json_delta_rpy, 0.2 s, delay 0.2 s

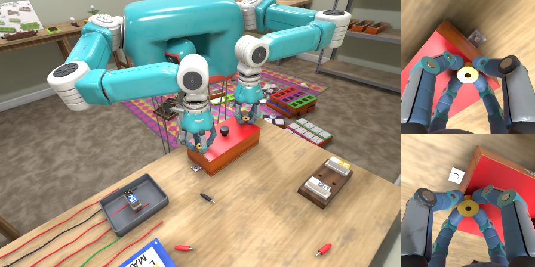R 473 -85 77, -1 0 -100, 0 100 0, 19, tips 0 -16 122, 16 0 122, 0 16 122, -16 0 122. L 401 93 77, 0 0 -100, -38 93 0, 20, tips 0 16 123, 17 0 123, 0 -17 123, -17 0 123. Base. Camera 914 -197 481, -76 20 -62, 30 95 -6

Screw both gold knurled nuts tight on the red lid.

{"right": {"position": {"x": -0.4, "y": 0.5, "z": -0.6}, "rotation": {"roll": -0.1, "pitch": -0.1, "yaw": 16.4}, "grip": 0.22, "thumb": {"thumb_x": 0.0, "thumb_y": -2.3, "thumb_z": -0.7}, "index": {"index_x": 2.8, "index_y": 0.0, "index_z": -0.7}, "middle": {"middle_x": 0.0, "middle_y": 2.1, "middle_z": -0.6}, "ring": {"ring_x": -2.1, "ring_y": 0.0, "ring_z": -0.6}}, "left": {"position": {"x": -0.2, "y": 0.2, "z": 0.1}, "rotation": {"roll": 0.0, "pitch": 0.0, "yaw": 16.4}, "grip": 0.25, "thumb": {"thumb_x": 0.0, "thumb_y": 5.5, "thumb_z": -0.8}, "index": {"index_x": 4.6, "index_y": 0.0, "index_z": -0.7}, "middle": {"middle_x": 0.0, "middle_y": -5.0, "middle_z": -0.5}, "ring": {"ring_x": -4.8, "ring_y": 0.0, "ring_z": -0.6}}}
